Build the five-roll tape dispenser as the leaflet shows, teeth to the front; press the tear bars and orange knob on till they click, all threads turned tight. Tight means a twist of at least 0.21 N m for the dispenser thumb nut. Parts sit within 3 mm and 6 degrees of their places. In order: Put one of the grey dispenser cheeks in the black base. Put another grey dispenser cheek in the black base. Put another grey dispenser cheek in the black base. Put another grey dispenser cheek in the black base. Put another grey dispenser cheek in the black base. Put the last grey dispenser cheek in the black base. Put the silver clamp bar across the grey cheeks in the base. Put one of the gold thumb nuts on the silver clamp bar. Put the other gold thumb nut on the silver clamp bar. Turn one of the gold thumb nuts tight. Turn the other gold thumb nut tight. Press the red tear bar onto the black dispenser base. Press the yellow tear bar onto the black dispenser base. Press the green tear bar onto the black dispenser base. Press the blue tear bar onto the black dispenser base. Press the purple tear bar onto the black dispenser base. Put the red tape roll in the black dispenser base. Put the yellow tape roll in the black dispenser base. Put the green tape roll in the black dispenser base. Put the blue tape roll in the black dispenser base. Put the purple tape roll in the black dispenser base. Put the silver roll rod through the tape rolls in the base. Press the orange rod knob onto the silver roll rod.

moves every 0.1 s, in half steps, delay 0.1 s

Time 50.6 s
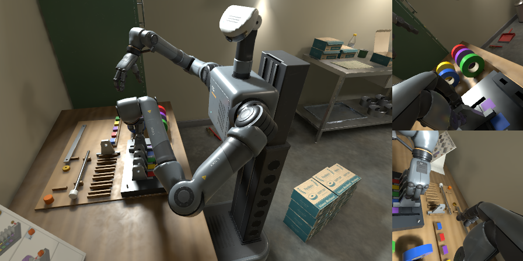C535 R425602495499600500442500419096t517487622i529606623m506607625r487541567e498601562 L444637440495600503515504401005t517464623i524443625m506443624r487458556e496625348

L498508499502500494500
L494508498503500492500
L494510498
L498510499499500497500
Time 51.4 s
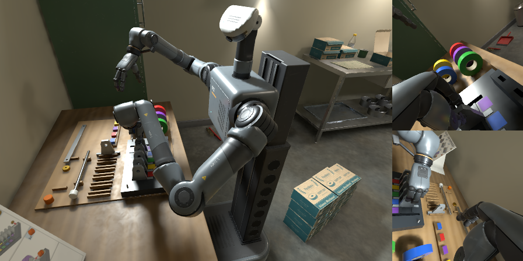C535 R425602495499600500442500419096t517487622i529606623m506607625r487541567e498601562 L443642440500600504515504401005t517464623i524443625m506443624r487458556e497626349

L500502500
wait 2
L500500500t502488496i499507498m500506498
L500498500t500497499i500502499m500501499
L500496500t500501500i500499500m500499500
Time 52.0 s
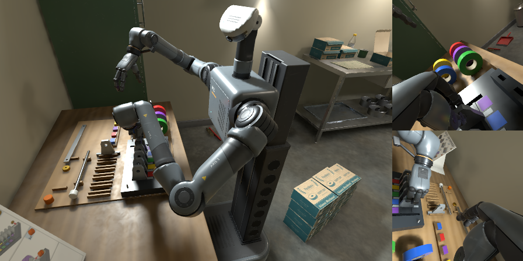C535 R425602495499600500442500419096t517487622i529606623m506607625r487541567e498601562 L443642440501600504515504401005t517464623i524442625m506442625r486458556e497626349

L500492500t500501500i500499500m500499500
L498480499t500501500i500498500m500498500
L489472500t500502500i500498500m500498500
L455474501t500507500i501493500m500493500r500501502
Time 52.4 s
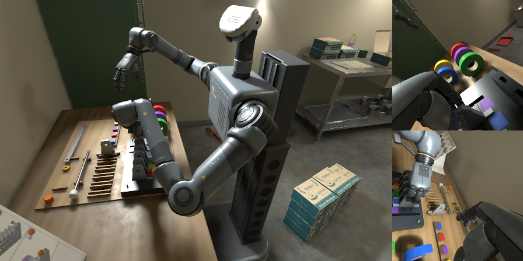C535 R425602495499600500442500419096t517487622i529606623m506607625r487541567e498601562 L442639440501600504515504401009t516466624i525440625m506440625r486458556e496625349

L419482500t500509500i501491500m500491500r500501505
L395490502499498502500r500502506
L387496502r500501506
L391496501r500501505
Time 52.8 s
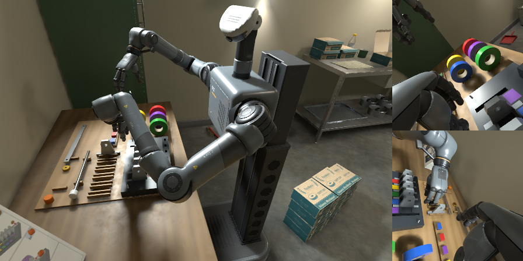C535 R425602495499600500442500419096t517487622i529606623m506607625r487541567e498601562 L424636440501600504516504401026t516475624i525432625m506432625r487460562e488619355

L402498501r500500504
L434510501499500504500
L466518500
L487514500
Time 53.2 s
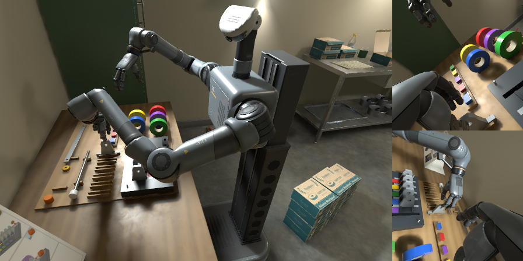C535 R425602495499600500442500419096t517487622i529606623m506607625r487541567e498601562 L406637441500600504516504401028t516475624i526431625m506431625r487460566e479611368

hold
hold
hold
L500514500t501497500i500504500m500503500
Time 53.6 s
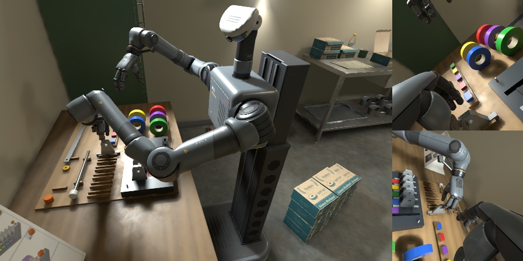C535 R425602495499600500442500419096t517487622i529606623m506607625r487541567e498601562 L406638440499600504516504401028t516475624i526431625m506431625r487460566e480612368

L500526500t501494500i499506500m500505500
L500530500i499506500m500505500
L500526500t500495500i499506500m500505500
L500516500t500496500i499506500m500505500
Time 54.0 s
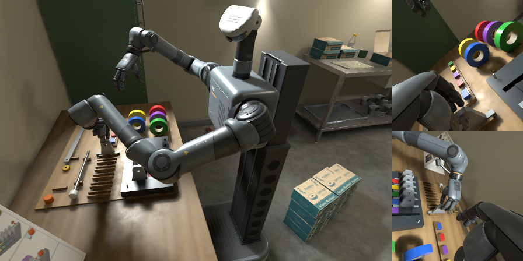C535 R425602495499600500442500419096t517487622i529606623m506607625r487541567e498601562 L405643440499600504516504401017t517470624i525437625m506436625r487460566e480614368

Lt500496500i499507500m500505500
Lt500496500i499507500m500505500
Lt500495500i499507499m500505500
Lt500500499i500502499m500505500
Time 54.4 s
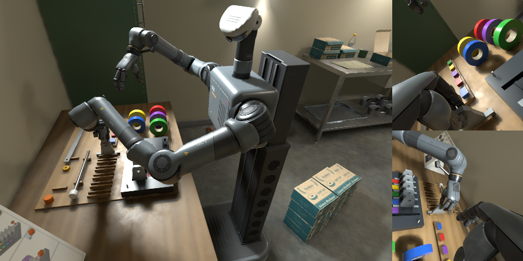C535 R425602495499600500442500419096t517487622i529606623m506607625r487541567e498601562 L405644441499600504516504401008t517467624i524443626m506442625r487460566e481614368

L501496498m500506500
L501482498t500492498i500506498m500502499
L506462502t501483496i499509498m500503497r500500498
L531448509t502476492i499512496m500506495r500500497
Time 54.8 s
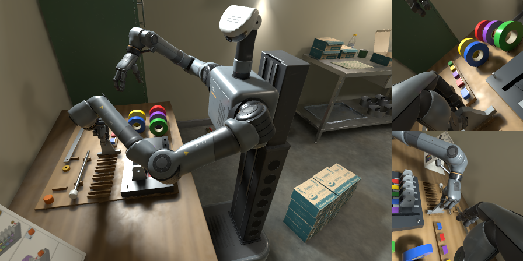C535 R425602495499600500442500419096t517487622i529606623m506607625r487541567e498601562 L405642440499600504516504401006t517468624i524445625m506445625r487460566e480614368

L560444515501500503500i499513495m500509495e511500464
L590462522501500504500m500510495r500500497e524516451
L613484528500500506500t504479493r500500497
L620494533500500506500
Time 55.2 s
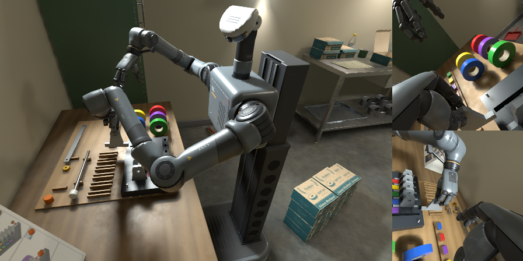C535 R425602495499600500442500419096t517487622i529606623m506607625r487541567e497601562 L424632445495600504516504401004t516465624i524445626m506444625r487460562e485616359

L612498530501502504500r500500497
L579510522
L543520511
L516514504500500500500r500499498
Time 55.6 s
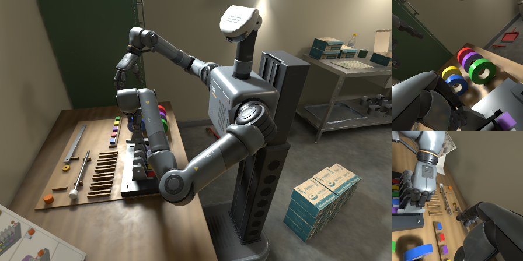C535 R425602495499600500442500419096t517487622i529606623m506607625r487541567e497601562 L441634450493600504515505401004t516465624i524445626m506444624r487460559e489621355

L504506501500500500500
hold
Lr500499499
hold
L499502502501496496500
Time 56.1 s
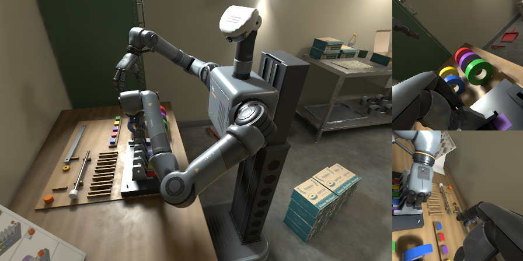C535 R425602495499600500442500419096t517487622i529606623m506607625r487541567e497601562 L442635450493600504515505401004t516465624i524445626m506444624r487459558e490622354

L497504503501492492500
L499508502500494494500
L502510501
L503510499
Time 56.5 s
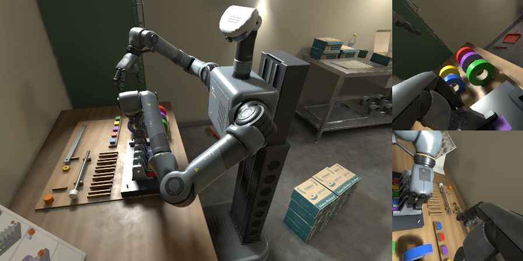C535 R425602495499600500442500419096t517487622i529606623m506607625r487541567e497601562 L442636451496600504519505402004t516465624i524445626m506444624r487458557e490623355

L504508499
L500508500501500496500
L496508501501500492500
L494508500
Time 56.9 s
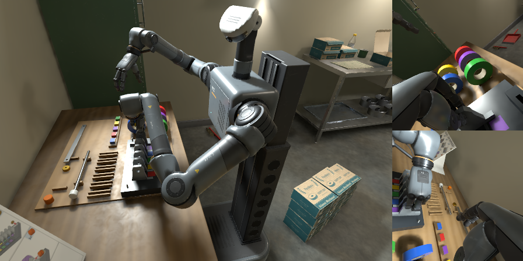C535 R425602495499600500442500419096t517487622i529606623m506607625r487541567e497601562 L442638451498600504519505402004t516465624i524445626m506444624r487458557e491624355

L496508499501500496500
L498510499
L498512499501500498500
L498512499
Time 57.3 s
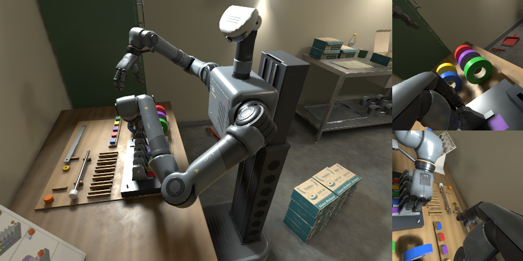C535 R425602495499600500442500419096t517487622i529606623m506607625r487541567e497601562 L441640451501600505519505402004t516465624i524445626m506444624r487458557e491624355

hold
L500502500
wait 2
Lt503486496i499509497m500506498
L500498500t501497499i500502499m500501499
L500496500t500501500i500499500m500499500
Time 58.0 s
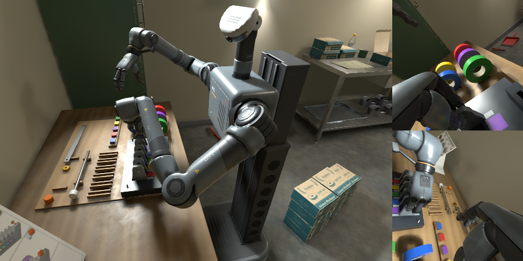C535 R425602495499600500442500419096t517487622i529606623m506607625r487541567e497601562 L441642450502600505519504402005t516466624i524445626m506444625r487458557e491625355

L500494500t500501500i500499500m500499500
L500484500t500501500i500498500m500498500
L500474500t500502500i500498500m500498500
L500470500t500506499i501492499m500494499r500501502
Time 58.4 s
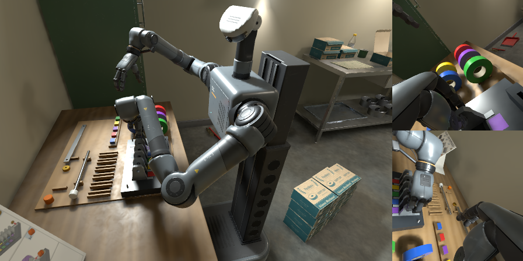C535 R425602495499600500442500419096t517487622i529606623m506607625r487541567e497601562 L441640450502600505519504402009t516468624i524443626m506442625r487458557e491624355

L500472500i501491499m500493499r500501505
L500482500t500503500i501493499m500495500r500502506
L500494500501500498500i500497500r500501506
Lr500500505
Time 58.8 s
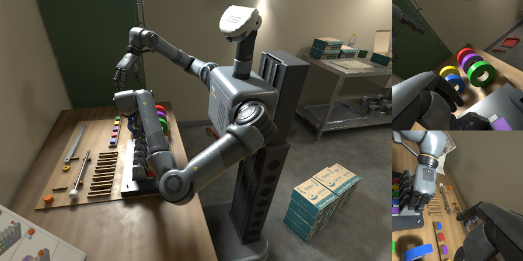C535 R425602495499600500442500419096t517487622i529606623m506607625r487541567e497601562 L441635450502600505519504402022t516473623i525435625m506435624r487459561e489622356

L500500500t501499500
hold
hold
Lt500504500i501495501m500503498
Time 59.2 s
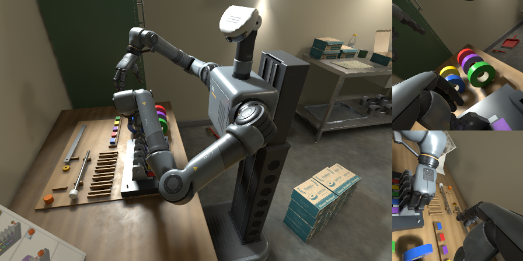C535 R425602495499600500442500419096t517487622i529606623m506607625r487541567e497601562 L441635451503600505519505402022t517472624i525434625m506435625r487459566e489622356

Lt500516502i502482503m500515486
Lt500530501i503469501m500520469
Lt500534498i503468497m500517458
Lt500525496i502479496
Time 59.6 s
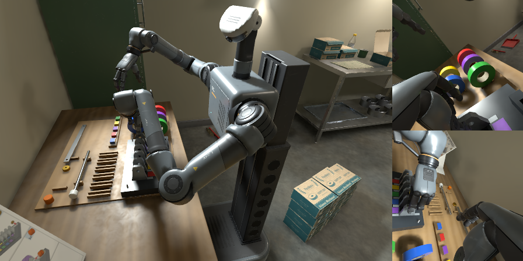C535 R425602495499600500442500419096t517487622i529606623m506607625r487541567e497601562 L441635451503600505519505402038t517487626i527416628m506450609r487459566e489622356

hold
Lm500500495
Lm500499496
Lt500501500
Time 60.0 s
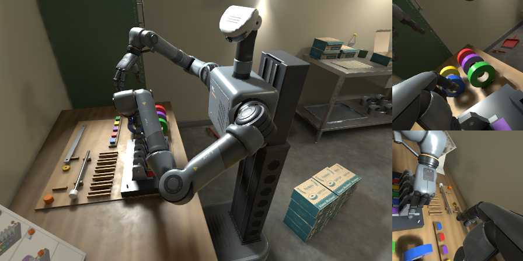C535 R425602495499600500442500419096t517487622i529606623m506607625r487541567e497601562 L441635451503600505519505402069t517512622i529395624m506457578r487459566e489622356

hold
Rm500497500
Rm500480498
Rm500453484
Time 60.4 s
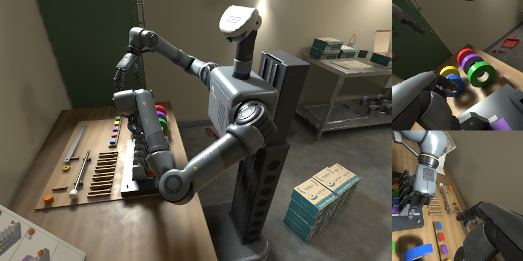C535 R425602495499600500442500419096t517487622i529606623m506606625r487541567e497601562 L441635451503600505520505402071t517513622i529395624m506456575r487459566e489622356

Ri500499500m500444461
Rm500460455
Rm500484467
hold
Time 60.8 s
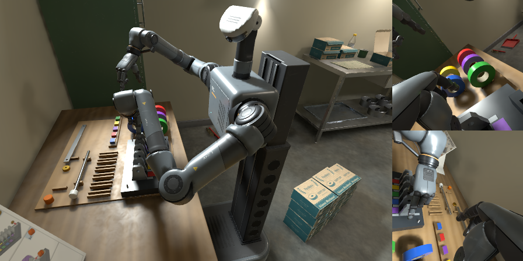C535 R425602495499600500442500419072t517487622i529605624m506547589r487541567e497601562 L441635451503600505520505402071t517513622i529395624m506456575r487459566e489622356

hold
R489510500500504500500t500501500i500497501 L487500495500492500500t500497501i500501500
R471522502498510499500t500506502i499488502 L469502491500482500500t500492502i499506501
R447538504497516501500t500512502i499484499 L445502482503468499500t500487502i499511501
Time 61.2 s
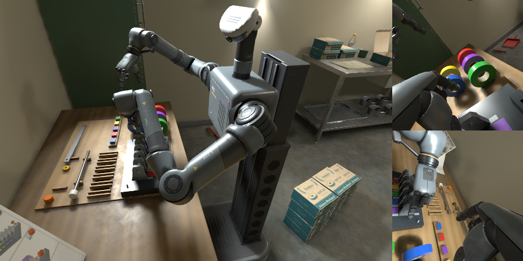C535 R424603495499600500441500419071t517487622i529604624m506544575r487541567e497601562 L440635450502600505522505402070t517512622i529396624m506456575r487459566e489622356

R427554503497522501500t500514501i499487497 L422504476505454498500t500489501i499510500
R414566503497526501500t500510499i499490490 L408504471505448498500t500490497i499507499
R409570505497528501500t500508495i499489486 L406504470505446498500t500491492i499507493
R409570505497530503500t500511487i499489488 L406504470504446499500t500489486i499510487
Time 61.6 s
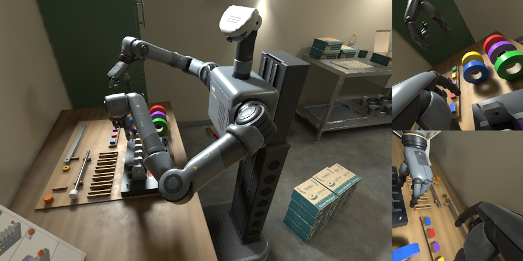C535 R410614496500600498429499429047t517502624i527586621m506544575r487541567e494601561 L424635446502600509550506414049t517498624i528409625m506456575r487459566e489621356

R409570505499530504500t500512485i499489493 L406504470503446499500t500489486i499511485
R409570505499530504500t500510488i499492498 L406504470503444499500t500490491i499510490
R407570505497530503500t500510495i500496500 L406504472504444499500t500490496i499510495
R408570503497528503500t500502500i500497499 L406504472504444499500t500499499i500501498m500500499
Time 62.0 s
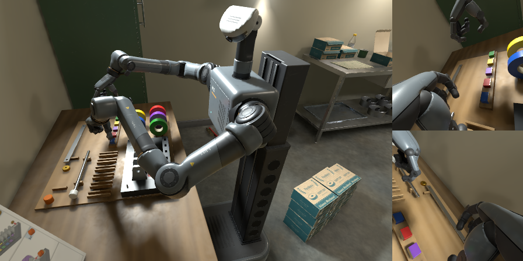C535 R390629497498600497415497447026t517515609i526572609m506544575r487541567e485606555 L404636439500599512581507441028t517484609i527423610m506456575r487459566e486620361

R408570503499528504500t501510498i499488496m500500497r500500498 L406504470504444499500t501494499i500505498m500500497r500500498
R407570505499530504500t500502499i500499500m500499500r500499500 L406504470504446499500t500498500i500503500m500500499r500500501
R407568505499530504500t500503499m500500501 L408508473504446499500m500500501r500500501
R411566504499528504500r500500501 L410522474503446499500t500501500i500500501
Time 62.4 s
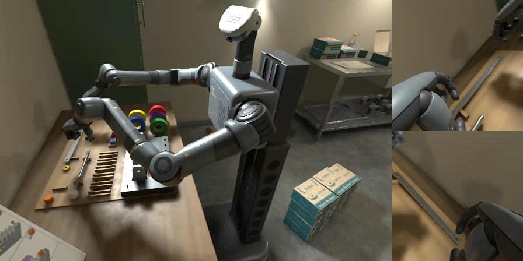C535 R370644499497600496406496466013t518524607i526564607m506544573r487540566e475614544 L383637433497599516597507479018t517478607i526430608m506456573r487459566e481616370

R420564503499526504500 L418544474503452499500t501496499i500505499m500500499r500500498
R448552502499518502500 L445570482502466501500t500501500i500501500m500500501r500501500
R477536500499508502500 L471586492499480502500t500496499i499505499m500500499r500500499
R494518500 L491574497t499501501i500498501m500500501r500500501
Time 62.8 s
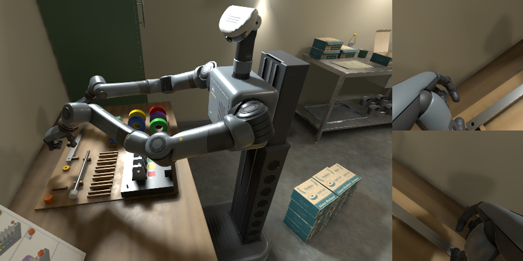C535 R354658499496600495402495483016t518524607i526569609m506544575r487540567e466618531 L366646428493598517599505512015t518476607i526433608m506456574r487460566e476611385

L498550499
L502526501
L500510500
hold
